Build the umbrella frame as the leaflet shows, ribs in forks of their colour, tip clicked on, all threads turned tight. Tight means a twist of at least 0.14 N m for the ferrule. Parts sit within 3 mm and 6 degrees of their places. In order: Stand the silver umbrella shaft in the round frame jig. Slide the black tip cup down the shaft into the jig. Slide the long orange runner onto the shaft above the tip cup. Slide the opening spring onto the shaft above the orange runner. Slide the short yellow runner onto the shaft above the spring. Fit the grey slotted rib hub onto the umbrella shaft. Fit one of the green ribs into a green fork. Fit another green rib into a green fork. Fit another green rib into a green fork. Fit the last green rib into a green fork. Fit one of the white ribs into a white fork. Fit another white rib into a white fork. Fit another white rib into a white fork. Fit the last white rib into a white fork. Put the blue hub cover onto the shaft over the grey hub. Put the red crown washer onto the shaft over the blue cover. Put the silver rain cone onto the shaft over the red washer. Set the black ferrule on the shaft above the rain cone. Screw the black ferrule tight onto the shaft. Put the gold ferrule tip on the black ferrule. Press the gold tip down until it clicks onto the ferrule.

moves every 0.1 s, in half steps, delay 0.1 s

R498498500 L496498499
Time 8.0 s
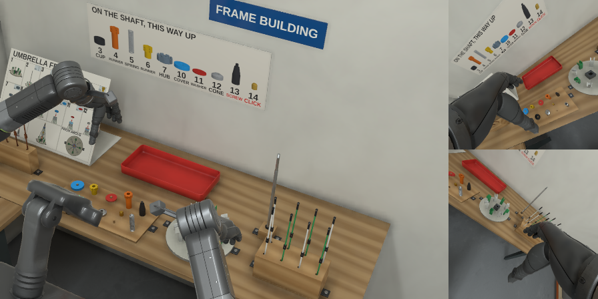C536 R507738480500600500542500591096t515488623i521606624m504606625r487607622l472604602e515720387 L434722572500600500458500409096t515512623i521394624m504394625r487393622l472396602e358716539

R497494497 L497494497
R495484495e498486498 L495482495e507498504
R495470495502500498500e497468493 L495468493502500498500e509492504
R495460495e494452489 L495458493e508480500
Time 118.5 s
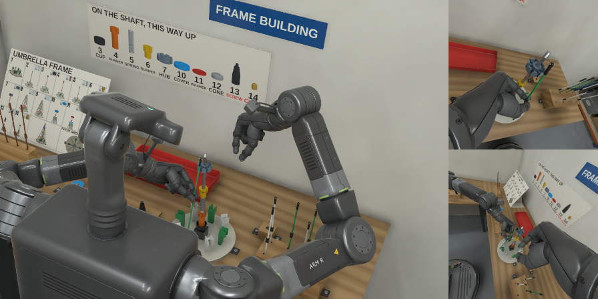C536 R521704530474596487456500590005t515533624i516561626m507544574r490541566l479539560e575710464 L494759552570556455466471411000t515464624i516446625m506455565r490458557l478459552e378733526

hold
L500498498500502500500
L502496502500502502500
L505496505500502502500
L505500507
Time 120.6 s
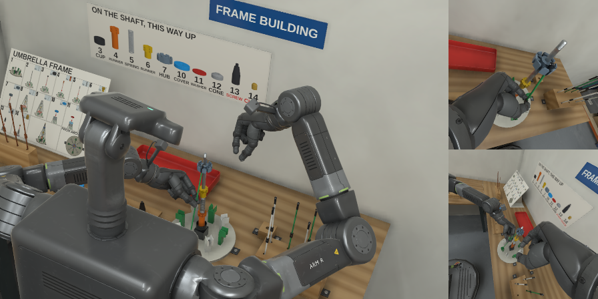C536 R521704530474596487456500590005t515533624i516561626m507544574r490541566l479539560e575710464 L496766555569557454465471411000t515464624i516446625m506455565r490458557l478459552e380736526

L498506498
L500504498
hold
hold
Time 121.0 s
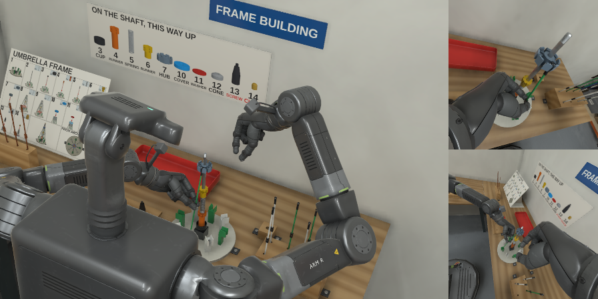C536 R521704530474596487456500590005t515533624i516561626m507544574r490541566l479539560e575710464 L496768554569557455465472411000t515464624i516446625m506455565r490458557l478459552e380737525

hold
R512498492500504502500 Lt501495499i501504499
R528496485500508502500 Lt500499500i500501500
R552496476501516504500 Lt500501500i500499500
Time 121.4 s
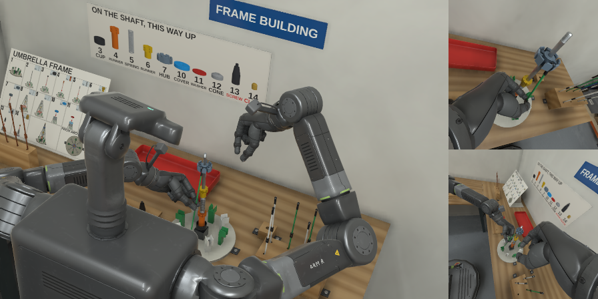C536 R523704530473595488458500591005t515533624i516561626m507544574r490541566l479539560e575710464 L496769554569557455465472411000t515465624i516445626m506455565r490458557l478459552e380737525

R570496468501524506500 L498496498t500502500i500499500
R586494461501528506500 L496494501t500502500i500498500
R593494459501530506500 L491490502t500502500i499497500
R595494459498532508500e537500422 L483478503502500500500t500503500i499496500m500500501
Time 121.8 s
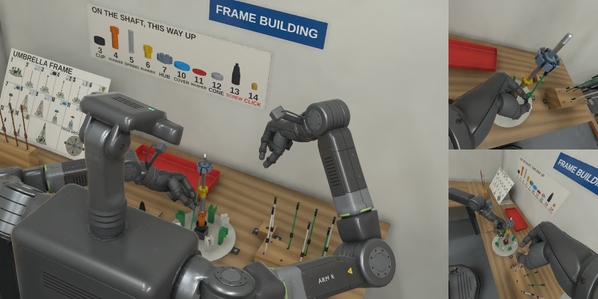C536 R539703523467594494475497597005t515533624i516561626m507544574r490541566l479539560e582712453 L495768555569557455465472411003t515467625i516444626m506455565r490458557l478459552e380737525

R595494459498532508500 L473466500503502503500t500501500i499496500m500501505r500500502l501502502
R593492459501532506500 L464450488507502508500m500500504r500502506l500502506
R593494459501532506500 L459438473510504512500i500498500m500499504l500501505
R593492459500532508500 L461426461513504515500m500501505r500500504l500500503
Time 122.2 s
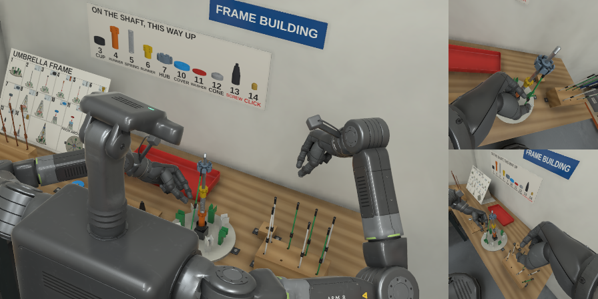C536 R559702515461592503499497600005t515533624i516561626m507544574r490541566l479539560e589712436 L489760554566561456465474410006t514469625i515440626m507456569r490459561l478461556e375732525

R593492459500532508500 L471424453517506518500r500500502l501500502
R593494459499530506500 L503434456518506520500m500501503r500500502
R595494459499532506500 L537446463518506520500r500500502l500500502e559480541
R597494459500532508500 L572458468518506522500m500500501r500500502e601486554
